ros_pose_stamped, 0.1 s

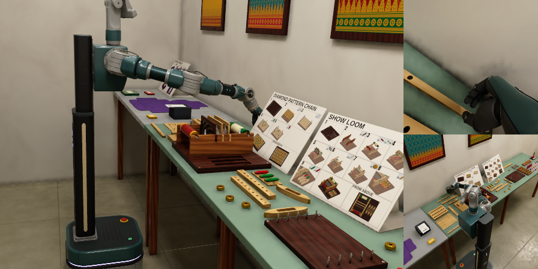R 771 -233 844, -1 0 -100, 100 2 -1, 13, tips 15 33 124, 23 61 126, 6 61 125, -10 40 66, -21 39 60. Base. Camera -195 -2113 1348, 32 92 -25, 95 -32 5
pose: {position: {x: 0.7711, y: -0.2329, z: 0.8444}, orientation: {x: -0.699, y: -0.715, z: 0.001, w: 0.003}}
gripper: {position: 0.0128}
thumb: {thumb_x: 0.0150, thumb_y: 0.0332, thumb_z: 0.1240}
index: {index_x: 0.0232, index_y: 0.0609, index_z: 0.1256}
middle: {middle_x: 0.0058, middle_y: 0.0610, middle_z: 0.1253}
ring: {ring_x: -0.0098, ring_y: 0.0400, ring_z: 0.0659}
little: {little_x: -0.0214, little_y: 0.0392, little_z: 0.0599}
base: {forward: 0.0000, left: 0.0000, turn_left: 0.000}

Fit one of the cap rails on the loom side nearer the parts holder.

pose: {position: {x: 0.7711, y: -0.2328, z: 0.8436}, orientation: {x: -0.699, y: -0.715, z: 0.002, w: 0.003}}
gripper: {position: 0.0173}
thumb: {thumb_x: 0.0150, thumb_y: 0.0292, thumb_z: 0.1240}
index: {index_x: 0.0232, index_y: 0.0639, index_z: 0.1256}
middle: {middle_x: 0.0068, middle_y: 0.0640, middle_z: 0.1253}
ring: {ring_x: -0.0099, ring_y: 0.0408, ring_z: 0.0649}
little: {little_x: -0.0213, little_y: 0.0392, little_z: 0.0600}
base: {forward: 0.0000, left: -0.0002, turn_left: 0.000}
